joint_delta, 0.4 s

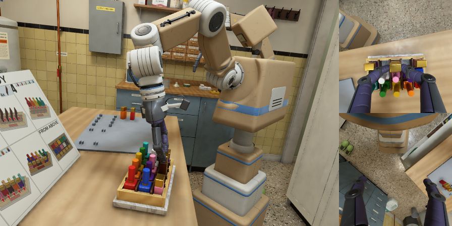R joints 162 -20 -115 72 -50 77 106, 279 50 1140, 0 0 -100, 0 100 0, 126, tips 0 -74 146, 0 74 147. L joints 19 135 -85 83 -55 50 -3, -70 682 964, -22 -16 -96, -58 81 0, 21, tips 0 19 146, 0 -19 146. Torso joints 436. Base. Camera -418 1071 1223, 64 -72 -27, -73 -68 10

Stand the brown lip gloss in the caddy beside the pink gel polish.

L513490496506504483510485t500484494i500523491 B500500500
